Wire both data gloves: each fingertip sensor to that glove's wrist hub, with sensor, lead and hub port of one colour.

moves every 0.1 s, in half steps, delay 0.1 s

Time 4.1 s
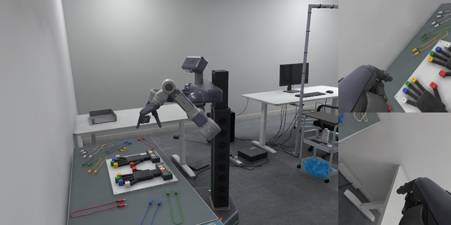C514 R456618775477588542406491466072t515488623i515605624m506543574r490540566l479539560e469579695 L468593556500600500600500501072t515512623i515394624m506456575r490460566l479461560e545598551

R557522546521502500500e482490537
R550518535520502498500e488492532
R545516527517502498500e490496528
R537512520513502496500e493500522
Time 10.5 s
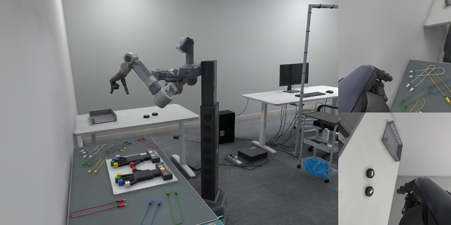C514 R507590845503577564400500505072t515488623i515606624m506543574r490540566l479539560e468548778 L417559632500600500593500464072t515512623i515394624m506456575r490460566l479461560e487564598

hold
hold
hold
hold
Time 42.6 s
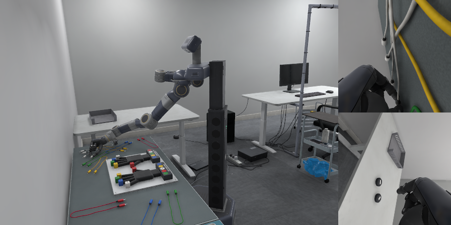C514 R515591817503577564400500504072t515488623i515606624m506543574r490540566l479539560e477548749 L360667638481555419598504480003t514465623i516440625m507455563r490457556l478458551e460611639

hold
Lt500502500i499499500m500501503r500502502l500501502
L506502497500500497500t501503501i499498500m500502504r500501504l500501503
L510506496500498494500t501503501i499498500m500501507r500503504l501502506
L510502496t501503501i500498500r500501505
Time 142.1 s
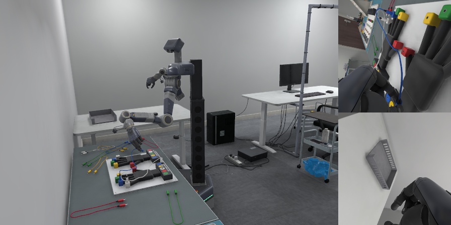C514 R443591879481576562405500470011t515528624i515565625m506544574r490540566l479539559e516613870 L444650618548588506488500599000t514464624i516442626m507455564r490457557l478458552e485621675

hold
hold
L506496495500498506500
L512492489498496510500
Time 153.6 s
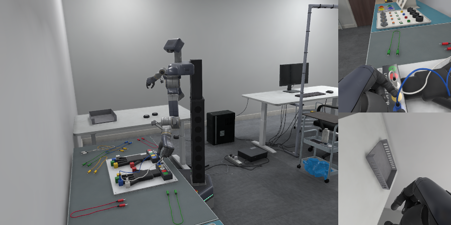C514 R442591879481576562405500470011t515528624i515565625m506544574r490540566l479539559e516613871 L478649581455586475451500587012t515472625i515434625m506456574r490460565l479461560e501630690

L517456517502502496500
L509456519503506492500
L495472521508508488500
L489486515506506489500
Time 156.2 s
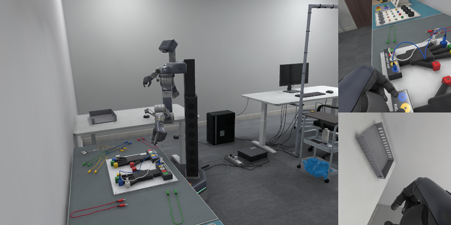C514 R431591909481576562405500470011t515528624i515565625m506544574r490540566l479539559e505613901 L468640615461590481455500589011t515472625i515435625m507456574r490460566l479461560e490630718

hold
hold
hold
hold
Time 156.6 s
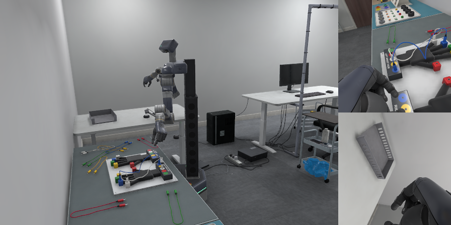C514 R431591909481576562405500470011t515528624i515565625m506544574r490540566l479539559e505613900 L468640615461590481455500589011t515472625i515435625m507456574r490460566l479461560e490630718

hold
L501500499
hold
L493498507502504496500
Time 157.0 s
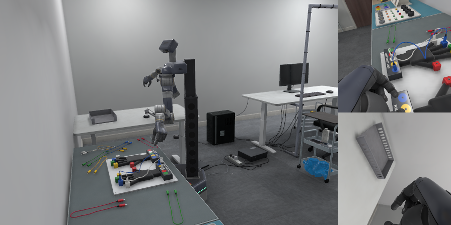C514 R431591909481576562405500470011t515528624i515565625m506544574r490540566l479539559e505613900 L468640615461590481455500589011t515472625i515435625m507456574r490460566l479461560e490630718

L481500512506508489500
L468502515510510481500
L458502522510514475500
L449502527510516472500
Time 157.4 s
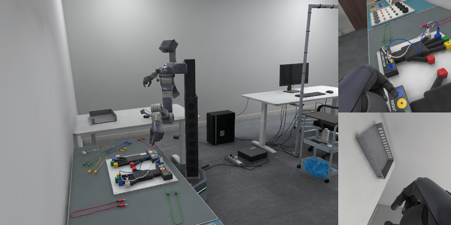C514 R431591909481576562405500470011t515528624i515565625m506544574r490540566l479539559e505613900 L463640618470595488461500592011t515472625i515435625m507456574r490460566l479461560e489629716

L446502530512516471500
L443504532510518469500
L440504532507518469500
L441504534507518469500
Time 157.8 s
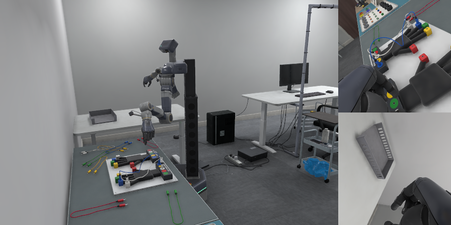C514 R431591909481576562405500470011t515528624i515565625m506544574r490540566l479539559e505613900 L451641626492600497474500596011t515472625i515435625m507456574r490460566l479461560e485627712

L440504535507518469500
L440506535507518469500e476484476
L440506535506518468500
L440508535503518468500
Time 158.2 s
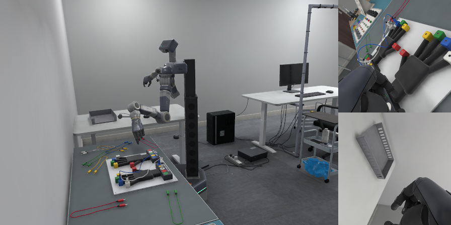C514 R431591909481576562405500470011t515528624i515565625m506544574r490540566l479539559e505613900 L438643633516599502487500599011t515472625i515435625m507456574r490460566l479461560e480624708

L438508536502518469500
L438508536502516469500
L440508538502516469500
L440510538499518469500
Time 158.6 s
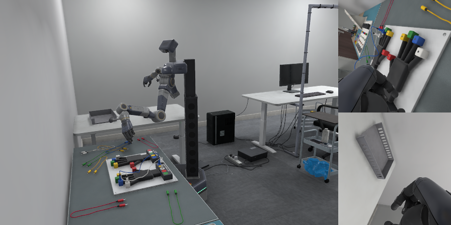C514 R431591909481576562405500470011t515528624i515565625m506544574r490540566l479539559e505613900 L425644641540591500500500600011t515472625i515435625m507456574r490460566l479461560e472621705

L443512538499518469500
L444514537499518469500
L444516537496518469500
L447518537495518470500
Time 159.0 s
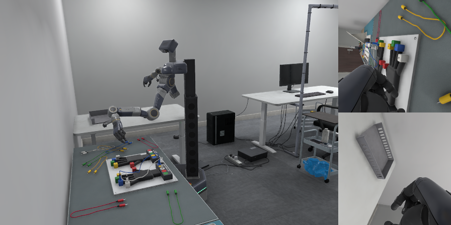C514 R431591909481576562405500470011t515528624i515565625m506544574r490540566l479539559e505613900 L413647649561579491514500599011t515472625i515435625m507456574r490460566l479461560e461616705

L450522534495518470500
L457528530493516471500
L466534528493514474500
L483538517495512483500
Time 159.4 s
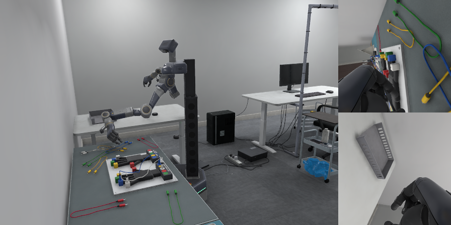C514 R431591909481576562405500470011t515528624i515565625m506544574r490540566l479539559e505613900 L403652656576562479527500596011t515472625i515435625m507456574r490460566l479461560e448610709

L500540506498506491500
L507528502
L506508500500502500500
L503500500
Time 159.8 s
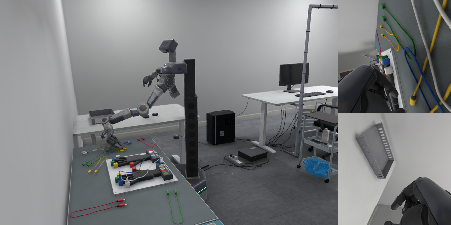C514 R431591909481576562405500470011t515528624i515565625m506544574r490540566l479539559e505613900 L402659657579556475530500595011t515472625i515435625m507456574r490460566l479461560e443608713

hold
L501500499t500498500i500502500
L506508497499502501500t500495499i500505499r500500499
L513518496497506503500t500499500i500502500r501500500
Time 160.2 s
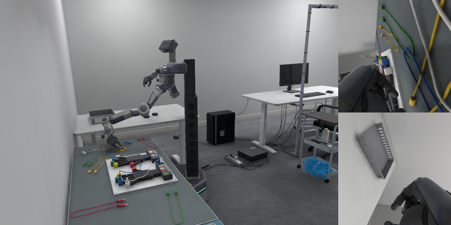C514 R431591909481576562405500470011t515528624i515565625m506544574r490540566l479539559e505613900 L402659657579556474531500595010t515471625i515435625m507456574r490460566l479461560e444609713

L514524495496506501500r501500500
L513526496497506500500t500501500r500500501
L509526498r499500500
L504522499
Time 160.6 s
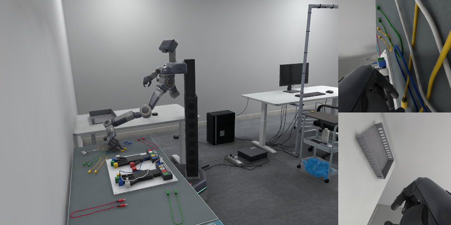C514 R431591909481576562405500470011t515528624i515565625m506544574r490540566l479539559e505613900 L404665656577556469536502593008t515470624i515437625m507456574r490460566l479461560e447612713

L500514500
L501510501
hold
hold
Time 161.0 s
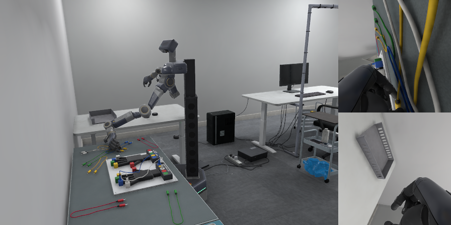C514 R431591909481576562405500470011t515528624i515565625m506544574r490540566l479539559e505613900 L404667656577555469536503593008t513470624i515437625m507456574r490460566l479461560e446612714

L503506500501500501500t502501501
Lt503501501
Lt502498501i500503500
L506508500t502495500i501505500
L507510502t502494500i501506500
L508512500t502493499i501507499
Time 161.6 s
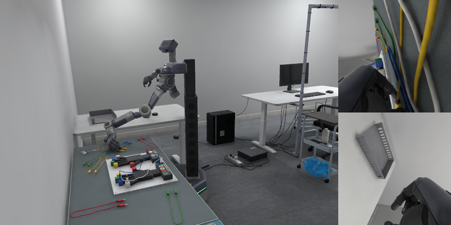C514 R431591909481576562405500470011t515528624i515565625m506544574r490540566l479539559e505613900 L404667656577556468536503593006t513468625i515437626m507456574r490460566l479461560e446612714

Lt502493499i501509499
Lt502494500i502510499
hold
L508512500t502498499i502509497
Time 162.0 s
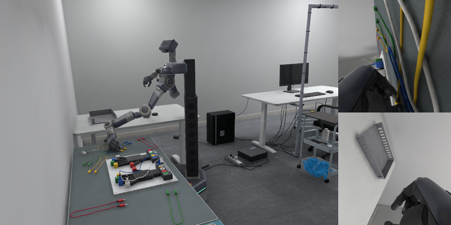C514 R431591909481576562405500470011t515528624i515565625m506544574r490540566l479539559e505613900 L404667656577556468536504593000t514463625i515438627m507456574r490460566l479461560e446612714

Lt502492497i502514495m500500498r500499498l500500498
Lt503486494i504520492m500500497r500500497
Lt503485494i504522492m500500497l501500497
Lm500500497r500500497
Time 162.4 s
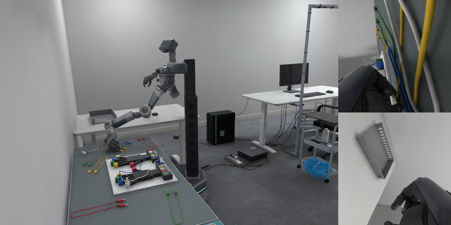C514 R431591909481576562405500470011t515528624i515565625m506544574r490540566l479539559e505613900 L404667656577555468536504593000t514460624i515439627m507456572r490460564l479461558e446612714

Lt502487495m500500497r500500497l501499497
L508500503m500500497r500500497
L507484505504500499500m500500497r500500497l500500498
L500456506501504499500m500500497r500499497l500500498
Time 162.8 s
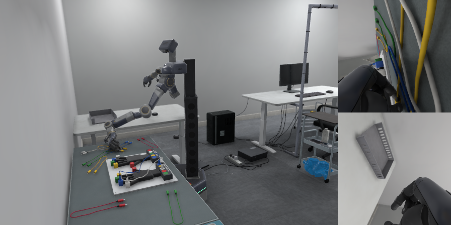C514 R431591909481576562405500470011t515528624i515565625m506544574r490540566l479539559e505613900 L405667656577556469536503593000t514461624i516441626m507456569r490460561l479460555e447612714

L490430507500508497500t502489497i502515495m500500497l500500498e518502481
L482414513499512496500t501491497i501512496m500500497r500499498l500499498e512496481
L476402519499518496500t502491498i501510497m500500497r500499498
L475400520499520496500t502490497l500499499
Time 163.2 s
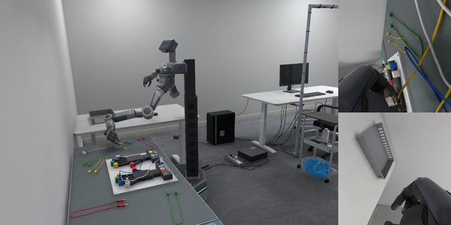C514 R431591909481576562405500470011t515528624i515565625m506544574r490540566l479539559e505613901 L402653658576554464542503591000t514463624i516442626m507456565r490459558l479460552e451614710

L476400519497520494500t502488496i502511496r500499499l500499499
L478398517496522493500t502487496i502513496m500499499r500499499
L478398517497524494500t502486495i502515495
L481396515497522494500t502487495i502514495r499499499
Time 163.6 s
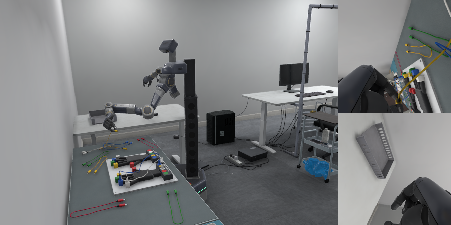C514 R431591909481576562405500470011t515528624i515565625m506544574r490540566l479539559e505613900 L395628662570550449558502581000t514463624i516441626m507455563r490458556l478458551e452612707

L484396515497522494500t501492497i501510497e487470477
L485396513496522496500m500500501r500499500e487466474
L487396512496522496500r500500501
L488396511496522496500m500501501l501500501
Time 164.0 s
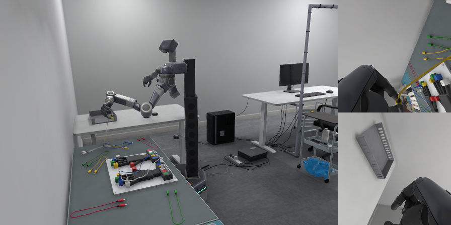C514 R431591909481576562405500470011t515528624i515565625m506544574r490540566l479539559e505613900 L391608665562547438570501571000t514463624i516442626m507455563r490457556l478458551e450606702

L492394509496520496500
L494394508497520497500
L494394508497520497500
L494394508497520497500e479446479
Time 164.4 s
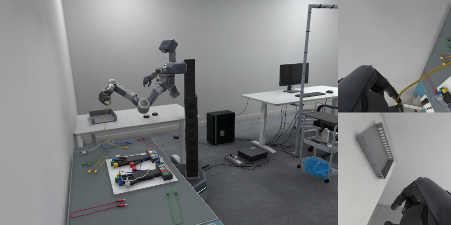C514 R431591909481576562405500470011t515528624i515565625m506544574r490540566l479539559e505613900 L388581667551543426582500557000t514463624i516442626m507456564r490457557l479458552e446598698

L495396507497520497500e480440480
L500394506496518498500
L500394506496518498500
L500394506496518498500
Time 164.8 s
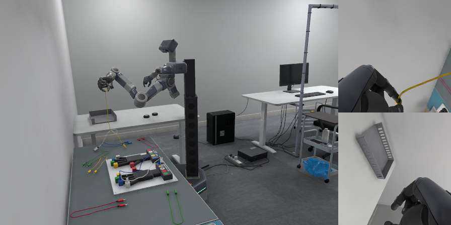C514 R431591909481576562405500470011t515528624i515565625m506544574r490540566l479539559e505613900 L386561668542540419589500546000t514463624i516442626m507456564r490457557l479458552e441585694

L501394504496516498500t501489497i502511497
L503394503496516498500t501488496i502512496
L501394501496516498500t501486495i502514495m500499499r500500499l500500499
L504396502494516500500t502485495i503516494e492426497
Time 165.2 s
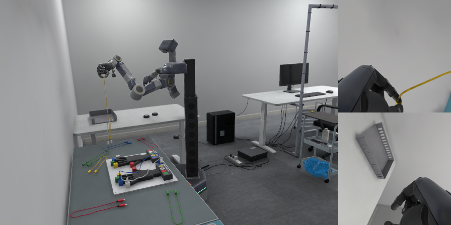C514 R431591909481576562405500470011t515528624i515565625m506544574r490540566l479539559e505613900 L386534668530537412595499532000t514463624i516442626m507456564r490457557l479458552e437571693

Re498500504 L504402502496516501500t502483494i503517494r500499499
L506418500497512500500
L504436502497508500500
L503464500499506501500i503518493
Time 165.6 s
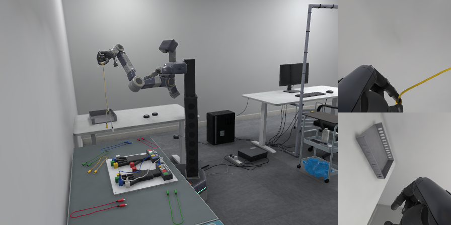C514 R431591909481576562405500470011t515528624i515565625m506544574r490540566l479539559e505613900 L386515669521535409597500523000t514463624i516442626m507455563r490457556l478458551e436556693

hold
L501498499500500500500
hold
hold
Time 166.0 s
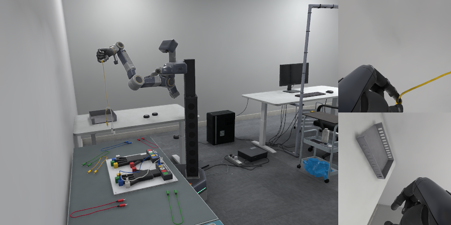C514 R431591909481576562405500470011t515528624i515565625m506544574r490540566l479539559e505613900 L385512669520534408598500521000t514463624i517442626m507455563r490457556l478458551e435553694

hold
hold
L504500499
L506500500
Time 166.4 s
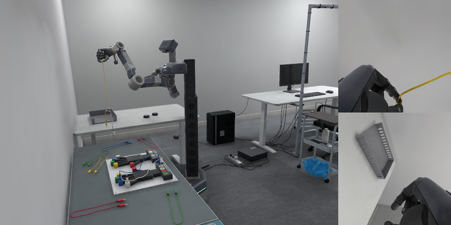C514 R431591909481576562405500470011t515528624i515565625m506544574r490540566l479539559e505613900 L385511669520534408598500521000t514463624i517442626m507455563r490457556l478458551e435553694

hold
hold
hold
Lt504483494
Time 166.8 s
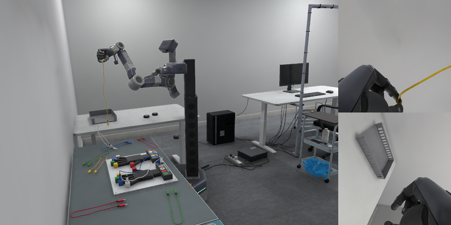C514 R431591909481576562405500470011t515528624i515565625m506544574r490540566l479539559e505613900 L386512669520534408598500521000t514463624i517442626m507455563r490457556l478458551e436553693

hold
hold
hold
hold
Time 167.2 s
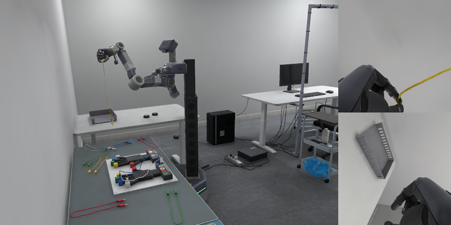C514 R431591909481576562405500470011t515528624i515565625m506544574r490540566l479539559e505613900 L386512669520534408598500521000t515463624i517442626m507455563r490457556l478458551e436553693

hold
hold
hold
hold
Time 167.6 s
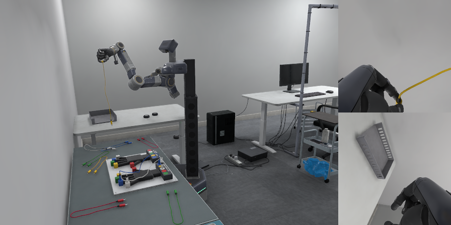C514 R431591909481576562405500470011t515528624i515565625m506544574r490540566l479539559e505613900 L386512669520534408598500521000t515463624i517442626m507455563r490457556l478458551e436553693

hold
hold
Li502517494
hold
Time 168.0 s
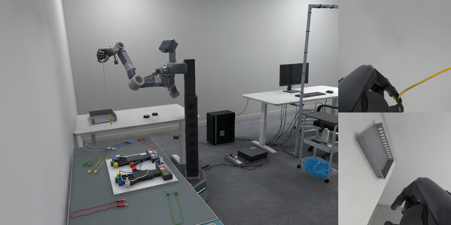C514 R431591909481576562405500470011t515528624i515565625m506544574r490540566l479539559e505613900 L386512669520534408598500521000t515463624i517442626m507455563r490457556l478458551e436553693

hold
hold
hold
hold
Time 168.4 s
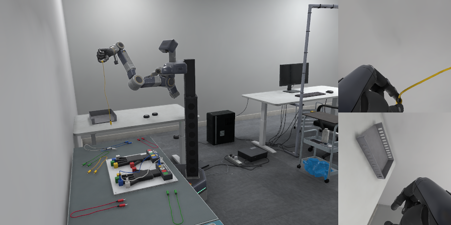C514 R431591909481576562405500470011t515528624i515565625m506544574r490540566l479539559e505613900 L386512669520534408598500521000t515462624i517442627m507455563r490457556l478458551e436553693

hold
hold
hold
hold
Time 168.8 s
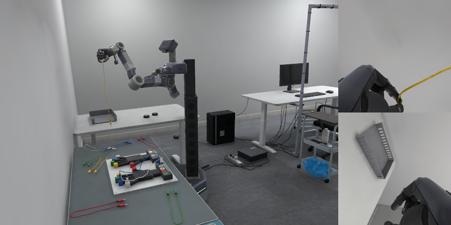C514 R431591909481576562405500470011t515528624i515565625m506544574r490540566l479539559e505613900 L386512669520534408598500521000t515462624i517442627m507455563r490457556l478458551e436553693

hold
hold
hold
Le493506507
L503498500e475520525
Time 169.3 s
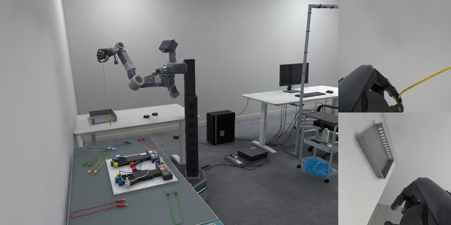C514 R431591909481576562405500470011t515528624i515565625m506544574r490540566l479539559e505613900 L386512669520534408598500521000t515462624i517442627m507455563r490457556l478458551e436553693

Re499500501 Le461534546
Le456536556
Le460532560
Le463526563
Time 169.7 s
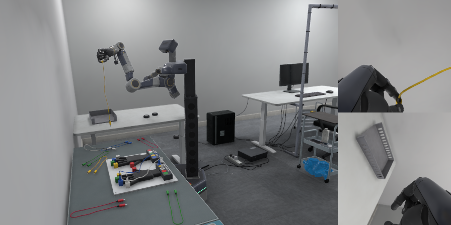C514 R431591909481576562405500470011t515528624i515565625m506544574r490540566l479539559e505613900 L386512669519535408598500521000t515462624i517442627m507455563r490457556l478458551e428559702

Le465520566
L504498499e469516568
Le472512574
Le474506579
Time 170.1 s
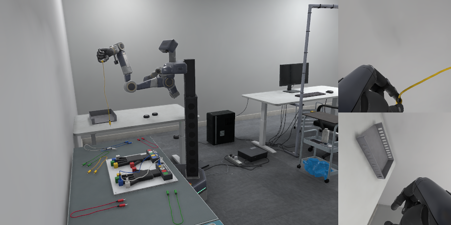C514 R431591909481576562405500470011t515528624i515565625m506544574r490540566l479539559e505613900 L386511668519535408598500521000t515462624i517442627m507455563r490457556l478458551e421563716

L503488500e481492568
L503466500e489468539
L503446500e498448510
L504436499e503440500
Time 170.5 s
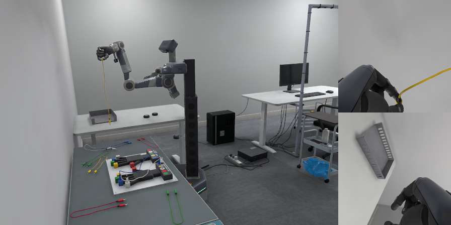C514 R431591909481576562405500470011t515528624i515565625m506544574r490540566l479539559e505613900 L386508669519534408598500521000t515462624i517442627m507455563r490457556l478458551e417560730

L504446499t504485495i501515495
L503470500t503490497i500510497
L503492500t502491497i500509497
hold
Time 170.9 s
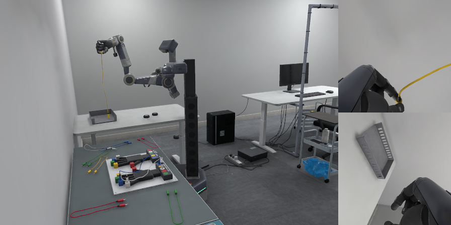C514 R431591909481576562405500470011t515528624i515565625m506544574r490540566l479539559e505613900 L386498669520534408598500521000t517462624i515441627m507455563r490457556l478458551e417550730

Lm500501501r500501501l500500501
hold
hold
hold
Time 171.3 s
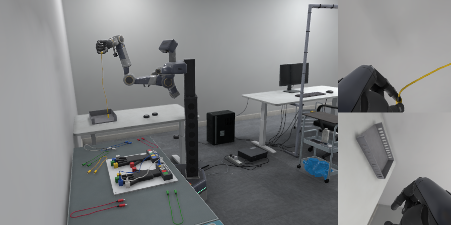C514 R431591909481576562405500470011t515528624i515565625m506544574r490540566l479539559e505613900 L386498669520534408598500521000t517463624i515441627m507456564r490458557l478458552e417550730

hold
Lt500491497
B498503497
B493512489
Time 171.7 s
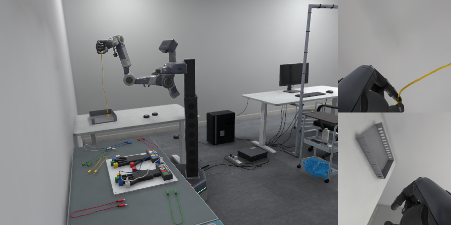C514 R431591909481576562405500470011t515528624i515565625m506544574r490540566l479539559e505613900 L386498669519534408598500521000t516463624i515441627m507456564r490458557l478458552e417550730

B487523479
B482534469
Lt499492497 B477543461
B473549455
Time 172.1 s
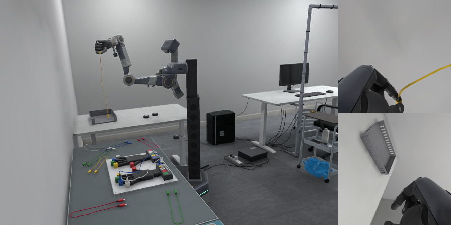C514 R446591904486577563403500477011t515528624i515565625m506544574r490540566l479539559e516613891 L383498668513534407599500513000t516463624i515441627m507456564r490458557l478458552e418550726

B472553452
B472554451
B473553452
B475548455
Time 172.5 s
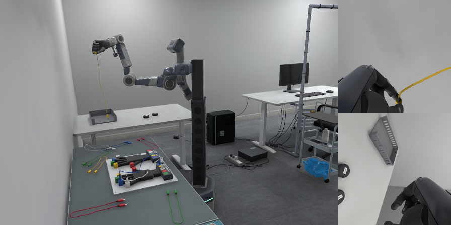C514 R471591889494576564400500490011t515528624i515565625m506544574r490540566l479539559e541613866 L378498663500534406600500500000t515463624i516441626m507456564r490458557l478458552e420550717

B478542461
B482533470
B487522479
B494511489
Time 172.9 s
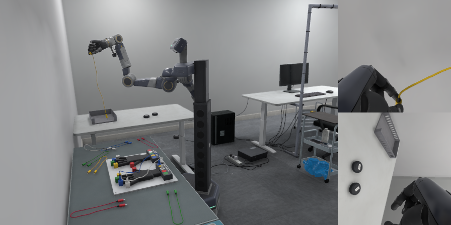C514 R493590872502576565400500503011t515528624i515565625m506544574r490540566l479539559e559613843 L371498660488535407599500488000t515463624i516441626m507456564r490458557l478458552e421550709

hold
hold
hold
hold
